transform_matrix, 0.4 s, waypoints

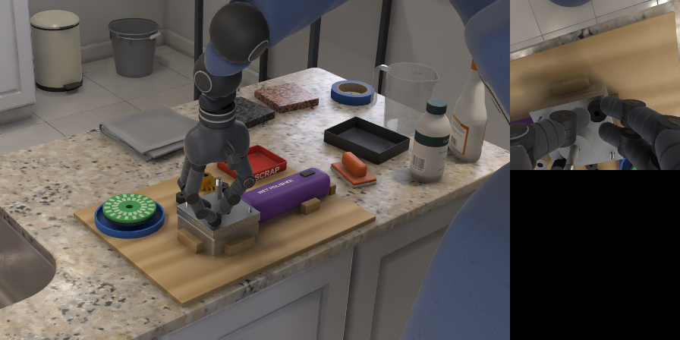R 618 60 1027, 10 -9 -99, 35 93 -5, 9, tips 0 -17 176, 15 15 178, -15 15 178. Base. Camera -369 880 1784, 65 -60 -47, -66 -75 4
matrix: -0.930 0.354 0.097 0.618 0.346 0.934 -0.094 0.060 -0.124 -0.054 -0.991 1.027; gripper: 0.009; thumb: 0.000 -0.017 0.176; index: 0.015 0.015 0.178; middle: -0.015 0.015 0.178
base: 0.000 0.000 0.000

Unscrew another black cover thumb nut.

matrix: -0.421 0.902 0.096 0.616 0.898 0.430 -0.095 0.062 -0.127 0.046 -0.991 1.028
